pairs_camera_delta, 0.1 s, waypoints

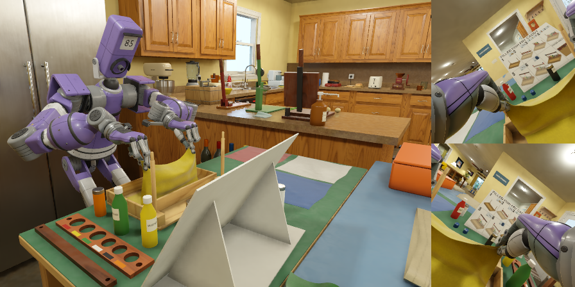R -207 67 845, 39 92 -7, 69 -34 -64, 0, tips 15 40 125, 24 49 125, 7 50 126, -10 43 56. L -79 26 1004, 39 92 -7, -69 34 64, 0, tips 17 -40 126, 20 -51 126, 7 -45 63, -10 -43 55. Base. Camera 424, 1 -97 -26

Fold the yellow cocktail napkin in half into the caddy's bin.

R: position x=+5 y=+2 z=-4 thumb thumb_x=+1 thumb_y=+15 thumb_z=-5 index index_x=-2 index_y=-6 index_z=-2 middle middle_x=-1 middle_y=-7 middle_z=-4 ring ring_x=+0 ring_y=+0 ring_z=+0 | L: position x=+6 y=+2 z=-4 grip=+1 thumb thumb_x=+0 thumb_y=-17 thumb_z=-6 index index_x=-1 index_y=+15 index_z=-6 middle middle_x=+0 middle_y=+0 middle_z=+0 ring ring_x=+0 ring_y=+1 ring_z=+1 | base forward=+0 left=+0 turn_left=+0.0
